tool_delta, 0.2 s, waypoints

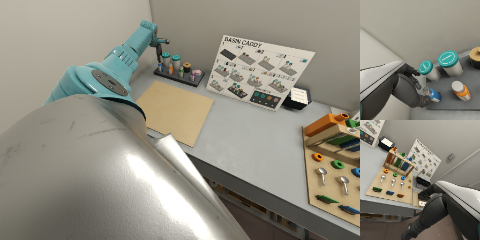R 547 276 -173, 0 100 0, 83 0 56, 96, tips 15 -12 123, 21 106 124, 4 106 125. L -134 421 786, 2 100 2, 4 2 -100, 47, tips 15 -19 125, 21 -102 125, 4 -61 126. Base. Camera 538, 0 82 57, 100 0 0

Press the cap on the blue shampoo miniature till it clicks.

L500500500500500500495t500496500i500498500m500505500 B500500500
